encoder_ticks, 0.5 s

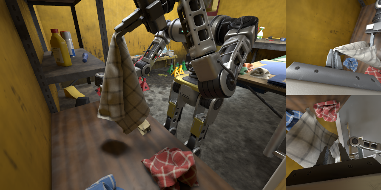R joints 41 -4 -15 55 91 -87 -84, 496 79 1011, -20 98 -10, -98 -20 0, 33. L joints 59 18 -20 120 29 -106 125, 527 142 1256, 84 -20 -50, -52 -5 -85, 2. Torso joints 483. Base. Camera 686 518 1269, -45 -76 -46, -85 52 -2
2511,2002,1873,2679,3081,1058,1091,33,2720,2257,1816,3408,2379,843,3469,2,483,0,0,2048

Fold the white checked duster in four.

2511,2003,1873,2679,3081,1058,1091,33,2720,2257,1816,3408,2380,844,3468,3,483,0,0,2048
